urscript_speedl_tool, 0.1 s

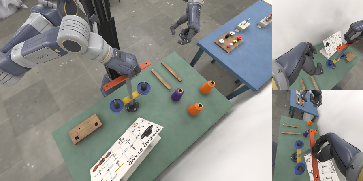R -43 450 276, -1 100 1, 100 1 3, 23, tips 14 28 124, 23 67 125, 5 65 124, -9 40 61, -21 40 55. L 159 437 428, -57 79 -23, -38 0 93, 23, tips 17 -20 107, 17 -73 108, 6 -44 74, -10 -40 66, -21 -39 60. Base. Camera 900, -1 92 40, 100 1 0

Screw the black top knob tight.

speedl(in_tool([0.001, -0.004, -0.001, 0.02, 0.01, 1.76]), a=5) # right
rq_move(234) # right
set_thumb([0.000, -0.036, 0.016]) # right
set_index([0.002, 0.023, 0.005]) # right
set_middle([0.011, 0.028, 0.018]) # right
set_ring([0.000, 0.000, 0.000]) # right
set_little([0.000, 0.000, 0.000]) # right
speedl(in_tool([0.000, 0.000, 0.000, 0.00, 0.00, 0.00]), a=5) # left
rq_move(194) # left
set_thumb([0.000, 0.000, 0.000]) # left
set_index([0.000, 0.000, 0.000]) # left
set_middle([0.000, 0.000, 0.000]) # left
set_ring([0.000, 0.000, 0.000]) # left
set_little([0.000, 0.000, 0.000]) # left
set_base([0.000, 0.000, 0.00])
